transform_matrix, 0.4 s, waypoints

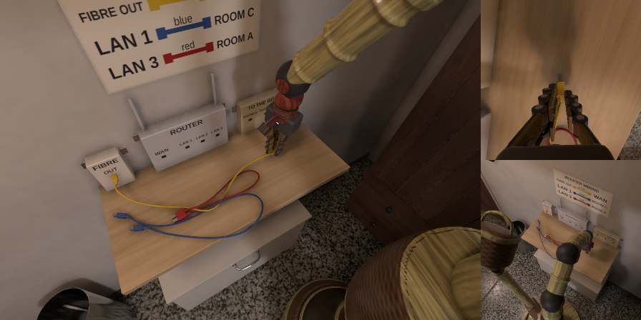R 534 279 50, 11 2 -99, -79 -60 -10, 12. Camera 56 468 624, 62 -9 -78, -17 -99 -1
matrix: 0.600 -0.792 0.110 0.534 -0.798 -0.602 0.025 0.279 0.046 -0.102 -0.994 0.050; gripper: 0.012

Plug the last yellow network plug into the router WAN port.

matrix: 0.725 -0.686 0.070 0.517 -0.641 -0.634 0.433 0.369 -0.253 -0.359 -0.899 0.074; gripper: 0.000
